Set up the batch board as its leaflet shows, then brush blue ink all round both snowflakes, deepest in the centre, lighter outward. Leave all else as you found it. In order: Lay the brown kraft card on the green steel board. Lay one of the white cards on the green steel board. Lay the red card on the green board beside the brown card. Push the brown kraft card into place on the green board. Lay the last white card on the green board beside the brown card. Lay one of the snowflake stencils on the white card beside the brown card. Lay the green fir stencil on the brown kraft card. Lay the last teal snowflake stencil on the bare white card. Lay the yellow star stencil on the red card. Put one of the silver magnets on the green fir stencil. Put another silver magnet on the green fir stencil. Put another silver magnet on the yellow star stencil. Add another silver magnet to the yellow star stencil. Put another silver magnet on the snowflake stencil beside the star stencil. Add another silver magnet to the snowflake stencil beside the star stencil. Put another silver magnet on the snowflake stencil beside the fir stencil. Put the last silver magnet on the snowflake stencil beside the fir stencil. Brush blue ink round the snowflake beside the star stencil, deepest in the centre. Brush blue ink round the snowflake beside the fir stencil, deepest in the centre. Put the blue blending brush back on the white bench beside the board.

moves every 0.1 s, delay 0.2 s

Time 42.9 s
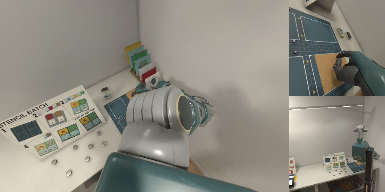C557 R498689374493599508403491523000t532578595i529610621m505540564r490538559l478538554e562612303 E423557

R508517501499509509500
R503516500500504505500
hold
hold
R500499499500500499500
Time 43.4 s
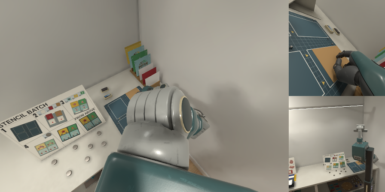C557 R503696375475596510412474539000t532578595i529610621m505540564r490538559l478538554e556620293 E423557

hold
hold
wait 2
R498500500
hold
hold
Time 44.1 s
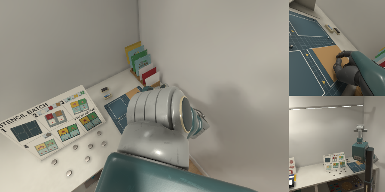C557 R503696375476597510412474539000t532578595i529610621m505540564r490538559l478538554e555621293 E423557

R499499499
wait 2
R499501499
R499503499
R499504499
R499504499
R500503499
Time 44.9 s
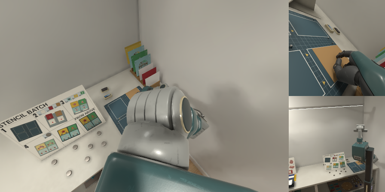C557 R502697375476597510412474539000t532578595i529610621m505540564r490538559l478538554e555621293 E423557

Ri499499501
hold
Ri499497502
hold
hold
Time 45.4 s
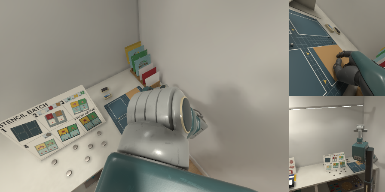C557 R502698375475596510412474539000t532578595i529612621m505540564r490538559l478538554e554621294 E423557

R501502497i499498501
R503502495
R504502493
R504501492i500497501
R503501494i501496501
hold
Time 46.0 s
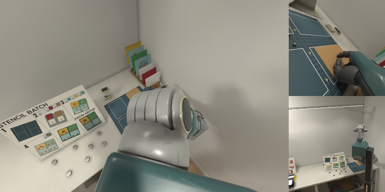C557 R504698374475596510412473540000t532578595i528613621m505540564r490538559l478538554e555621292 E423557

R500501498i501494502
Ri500493502
Ri500492502
hold
Ri500493502
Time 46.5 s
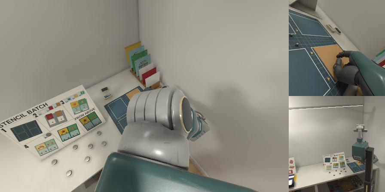C557 R504698373475596510412473540000t532578595i529611621m505540564r490538559l478538554e555621291 E423557

hold
R501502498
R502502497
R502502496i500494503
hold
Ri499493503
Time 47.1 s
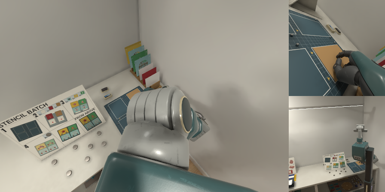C557 R505698373475596510412473540000t532578595i529610621m505540564r490538559l478538554e555621291 E423557

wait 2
R500498498
R500494498
R500487498i500494502
R500482498
R500479498i501503499
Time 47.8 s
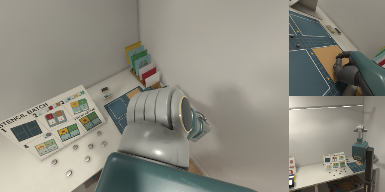C557 R505696372475596510412474540000t532578595i528606623m505540564r490538559l478538554e557621290 E423557

R499481499i500506498
R499488499i500506498
hold
hold
hold
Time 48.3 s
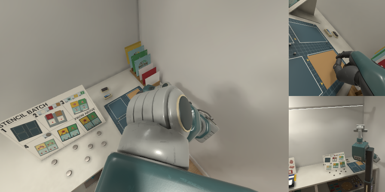C557 R505688372476597510412474540000t532578595i529609622m505540564r490538559l478538554e561617289 E423557

hold
R499493499
R499486499
R499483499
R499486499
R499492499
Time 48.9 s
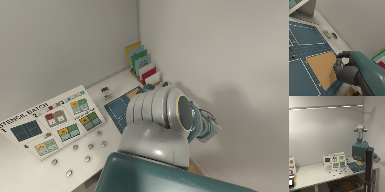C557 R505685372476597510412474540000t532578595i529610622m505540564r490538559l478538554e563616288 E423557

hold
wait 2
Rt500499502
Rt499485515i499499501m500499512
Rt494454531i497498502m500510540r500500502l501500501
Rt488427528i496496503m500541557r500500503l501500502
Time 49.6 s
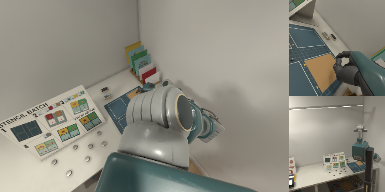C557 R505682372476597510412474540000t532577596i529610622m505540565r490538559l478538554e565615288 E423557

Rt486429513m502564545r500502506l501501504
Rt488452499i498498501m501556520
Rt493477495l500501503
Rm500511499
Rr500501501
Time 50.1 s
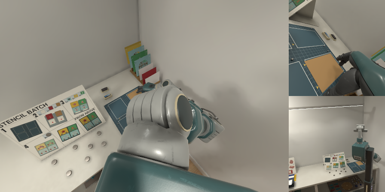C557 R505682372476597510412474540095t517493625i524606624m506600626r490539564l479538558e565615288 E423557

R500492501t499508501i500494501m500493500
R501479503500502500500t500514501i500489501m500487500
R505466511501506501500t500515501i500488501m500487500
R511459522502511502500t500512500i500488500m500488500
R516458534503516504500t500512500i500488500m500488500e511487508
